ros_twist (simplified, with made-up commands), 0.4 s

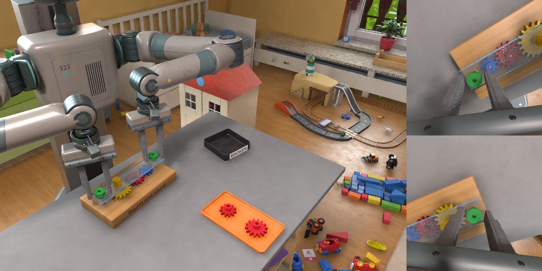R 537 -165 88, 0 0 -100, -31 -95 0, 43. L 488 47 88, 0 0 -100, -16 -99 0, 43. Base. Camera 1262 -381 738, -64 53 -55, 64 77 -1

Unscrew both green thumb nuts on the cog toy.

right_twist: {linear: {x: 0.000, y: 0.000, z: 0.000}, angular: {x: 0.00, y: 0.00, z: -1.69}}
right_gripper: {position: 0.043}
left_twist: {linear: {x: 0.000, y: 0.000, z: -0.002}, angular: {x: 0.00, y: 0.00, z: -1.68}}
left_gripper: {position: 0.043}
cmd_vel: {linear: {x: 0.000, y: 0.000}, angular: {z: 0.000}}
